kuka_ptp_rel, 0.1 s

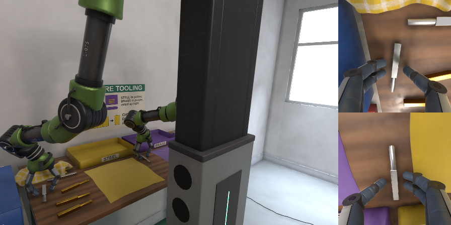R joints -19 7 68 -37 -91 -64, 458 -159 861, 0 0 -100, 4 100 0, 34, tips 0 -26 146, 12 25 147, -12 25 147. L joints 28 7 67 31 -100 51, 429 339 861, 0 0 -100, -16 -99 0, 33, tips 0 26 145, 12 -25 146, -12 -25 146. Torso joints 839. Base. Camera -428 457 1344, 73 -66 -21, -66 -75 4

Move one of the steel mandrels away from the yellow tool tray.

R: GRIP(34.5)
L: GRIP(33.4)
